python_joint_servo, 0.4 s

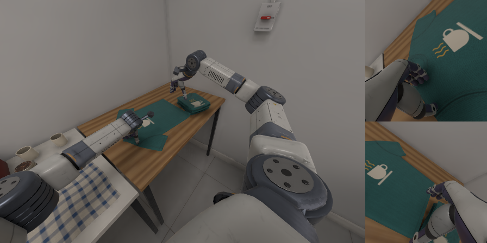R joints 79 69 -61 85 78 -72 11, 609 -460 193, 0 0 -100, 100 6 0, 96, tips 15 -12 123, 21 106 124, 4 106 125, -13 107 122, -28 104 102. L joints 79 -11 -91 57 44 -75 78, 635 -155 16, 0 0 -100, -100 -7 0, 52, tips 15 -13 124, 21 -80 125, 4 -80 125, -12 -81 122, -27 -83 109. Torso joints 625. Base. Head -41 40. Camera 113 -56 526, 57 -50 -65, -66 -75 0
right.servo_j([1.380, 1.209, -1.065, 1.489, 1.357, -1.254, 0.186])
right.gripper.move(0.096)
right.move_thumb(0.015, -0.012, 0.123)
right.move_index(0.021, 0.106, 0.124)
right.move_middle(0.004, 0.106, 0.125)
right.move_ring(-0.013, 0.107, 0.122)
right.move_little(-0.028, 0.104, 0.102)
left.servo_j([1.378, -0.190, -1.587, 0.992, 0.767, -1.315, 1.368])
left.gripper.move(0.052)
left.move_thumb(0.015, -0.013, 0.124)
left.move_index(0.021, -0.080, 0.125)
left.move_middle(0.004, -0.080, 0.125)
left.move_ring(-0.012, -0.081, 0.122)
left.move_little(-0.027, -0.083, 0.109)
torso.move(0.625)
base.move(0.000, 0.000, 0.000)
head.move(-0.722, 0.701)

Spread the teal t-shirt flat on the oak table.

right.servo_j([1.380, 1.208, -1.065, 1.487, 1.356, -1.255, 0.185])
left.servo_j([1.375, -0.191, -1.588, 0.987, 0.768, -1.312, 1.366])
left.gripper.move(0.011)
left.move_thumb(0.017, -0.047, 0.116)
left.move_index(0.021, -0.063, 0.123)
left.move_middle(0.004, -0.071, 0.123)
left.move_ring(-0.012, -0.074, 0.122)
left.move_little(-0.027, -0.077, 0.109)
